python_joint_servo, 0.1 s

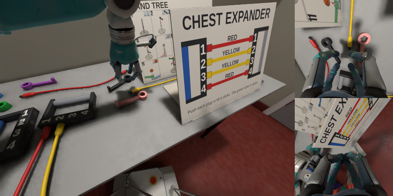R joints 111 80 -82 137 108 -78 -105, 333 -221 351, 20 6 -98, -98 -8 -20, 0, tips 0 -7 122, 8 0 122, 0 6 121, -8 0 122. L joints 63 14 -64 83 51 -96 135, 460 22 86, 16 9 -98, -47 -87 -15, 34, tips 0 24 123, 24 0 123, 0 -24 123, -23 0 123. Torso joints 444. Base. Head -8 48. Camera 154 -11 295, 66 -9 -74, -14 -99 0
right.servo_j([1.932, 1.397, -1.438, 2.397, 1.877, -1.357, -1.840])
right.gripper.move(0.000)
right.move_thumb(0.000, -0.007, 0.122)
right.move_index(0.008, 0.000, 0.122)
right.move_middle(0.000, 0.006, 0.121)
right.move_ring(-0.008, 0.000, 0.122)
left.servo_j([1.106, 0.241, -1.114, 1.442, 0.887, -1.680, 2.357])
left.gripper.move(0.034)
left.move_thumb(0.000, 0.024, 0.123)
left.move_index(0.024, 0.000, 0.123)
left.move_middle(0.000, -0.024, 0.123)
left.move_ring(-0.023, 0.000, 0.123)
torso.move(0.444)
base.move(0.000, 0.000, 0.000)
head.move(-0.140, 0.838)

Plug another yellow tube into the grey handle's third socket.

right.move_thumb(0.000, -0.005, 0.121)
right.move_index(0.003, 0.000, 0.120)
right.move_middle(0.000, 0.004, 0.120)
right.move_ring(-0.004, 0.000, 0.119)
left.servo_j([1.104, 0.234, -1.110, 1.421, 0.898, -1.676, 2.343])
left.gripper.move(0.033)
left.move_thumb(0.000, 0.023, 0.123)
left.move_index(0.023, 0.000, 0.122)
left.move_middle(0.000, -0.022, 0.122)
left.move_ring(-0.022, 0.000, 0.123)
base.move(-0.001, 0.000, 0.003)
head.move(-0.138, 0.838)
